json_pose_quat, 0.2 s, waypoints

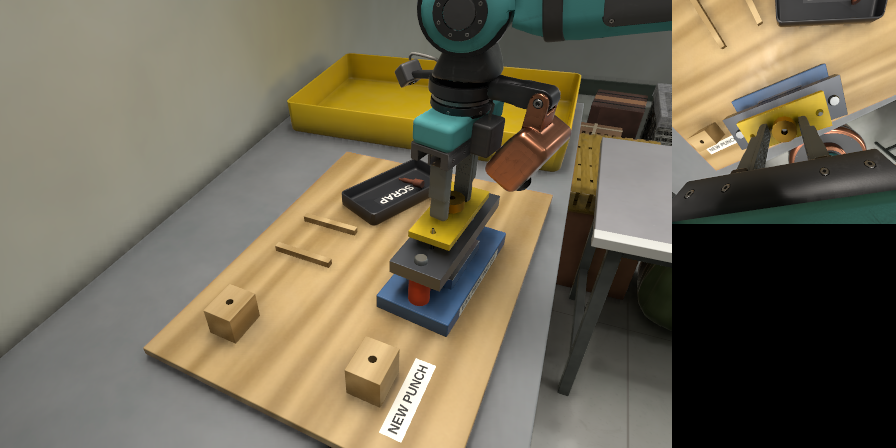R 675 74 142, 0 0 -100, -17 -98 0, 40. Camera 511 548 480, 46 -65 -60, -84 -54 -6
{"arm": {"position": [0.675, 0.074, 0.142], "rotation": [0.000, -0.996, 0.087, -0.001], "gripper": 0.040}}

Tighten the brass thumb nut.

{"arm": {"position": [0.675, 0.074, 0.143], "rotation": [0.000, -0.996, 0.088, -0.001], "gripper": 0.026}}
